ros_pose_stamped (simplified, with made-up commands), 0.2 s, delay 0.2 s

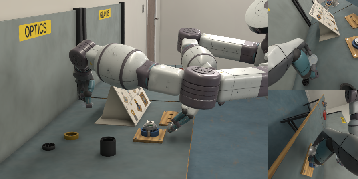R 526 252 55, 66 2 -75, -3 100 0, 25, tips 21 25 153, 22 87 155, 9 54 81. L 838 414 154, 0 0 -100, -54 84 0, 27, tips 25 -26 133, 25 -91 134, 9 -56 79. Base. Camera 149 1928 600, 30 -93 -22, -95 -31 1
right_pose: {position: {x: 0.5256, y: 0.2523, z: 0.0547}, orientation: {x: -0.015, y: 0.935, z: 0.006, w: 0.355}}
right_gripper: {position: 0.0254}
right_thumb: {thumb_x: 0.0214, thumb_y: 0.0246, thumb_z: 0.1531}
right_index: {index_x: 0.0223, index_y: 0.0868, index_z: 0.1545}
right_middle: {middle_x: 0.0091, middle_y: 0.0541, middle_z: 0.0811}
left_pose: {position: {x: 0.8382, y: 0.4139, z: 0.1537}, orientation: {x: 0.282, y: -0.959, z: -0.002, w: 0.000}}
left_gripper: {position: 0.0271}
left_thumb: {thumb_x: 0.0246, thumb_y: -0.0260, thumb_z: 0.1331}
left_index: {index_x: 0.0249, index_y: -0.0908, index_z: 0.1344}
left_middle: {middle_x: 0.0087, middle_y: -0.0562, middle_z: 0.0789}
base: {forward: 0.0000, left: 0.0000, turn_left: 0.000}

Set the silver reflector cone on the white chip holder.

right_pose: {position: {x: 0.5285, y: 0.2836, z: 0.0688}, orientation: {x: 0.014, y: 0.979, z: -0.002, w: 0.203}}
right_gripper: {position: 0.0106}
right_thumb: {thumb_x: 0.0223, thumb_y: 0.0381, thumb_z: 0.1505}
right_index: {index_x: 0.0239, index_y: 0.0732, index_z: 0.1513}
right_middle: {middle_x: 0.0091, middle_y: 0.0551, middle_z: 0.0794}
left_pose: {position: {x: 0.8382, y: 0.4140, z: 0.1540}, orientation: {x: 0.282, y: -0.959, z: -0.002, w: 0.000}}
left_gripper: {position: 0.0120}
left_thumb: {thumb_x: 0.0253, thumb_y: -0.0303, thumb_z: 0.1321}
left_index: {index_x: 0.0256, index_y: -0.0860, index_z: 0.1332}
left_middle: {middle_x: 0.0087, middle_y: -0.0563, middle_z: 0.0789}
base: {forward: 0.0002, left: -0.0001, turn_left: 0.000}
